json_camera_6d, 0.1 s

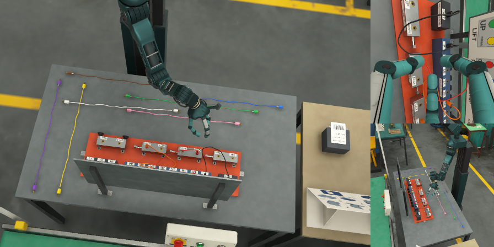R 83 43 1864, 22 86 46, -56 49 -66, 30, tips 0 -24 152, 20 12 152, -20 12 152. Base. Camera 1927, 6 -38 -92
{"arm": {"position": [0.083, 0.043, 1.864], "rotation": [0.796, 0.111, -0.596, -0.565, 0.493, -0.662], "gripper": 0.030, "thumb": [0.000, -0.024, 0.152], "index": [0.020, 0.012, 0.152], "middle": [-0.020, 0.012, 0.152]}, "base": [0.000, 0.000, 0.000]}

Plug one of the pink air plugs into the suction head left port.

{"arm": {"position": [0.107, 0.017, 1.880], "rotation": [0.813, -0.027, -0.582, -0.465, 0.572, -0.676], "gripper": 0.031, "thumb": [0.000, -0.023, 0.152], "index": [0.020, 0.011, 0.152], "middle": [-0.020, 0.012, 0.152]}, "base": [0.000, 0.000, 0.000]}
